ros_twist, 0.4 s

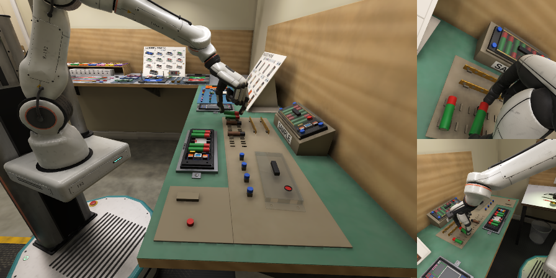R 561 405 886, 1 1 -100, 99 11 1, 37, tips 21 26 177, 21 106 178, 9 62 94, -14 58 84, -30 58 76. Base. Camera 749 -343 1143, -32 83 -46, 93 37 1

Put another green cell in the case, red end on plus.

twist: {linear: {x: -0.019, y: -0.088, z: 0.001}, angular: {x: 0.02, y: 0.01, z: -1.18}}
gripper: {position: 0.022}
thumb: {thumb_x: 0.000, thumb_y: 0.000, thumb_z: 0.000}
index: {index_x: 0.000, index_y: 0.000, index_z: 0.000}
middle: {middle_x: 0.000, middle_y: 0.003, middle_z: -0.010}
ring: {ring_x: -0.003, ring_y: 0.002, ring_z: -0.010}
little: {little_x: -0.001, little_y: 0.003, little_z: -0.008}
cmd_vel: {linear: {x: 0.000, y: 0.000}, angular: {z: 0.000}}
